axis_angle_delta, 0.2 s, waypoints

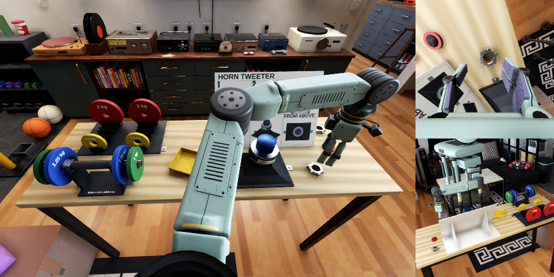R 499 -531 896, 0 0 -100, -72 69 0, 72. Base. Camera 234 -24 1352, 69 -21 -70, -30 -96 0

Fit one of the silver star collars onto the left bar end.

position: 0.0 0.0 0.0; rotation: 0.61 0.37 -0.70 0.1
base: 0.0 0.0 0.0
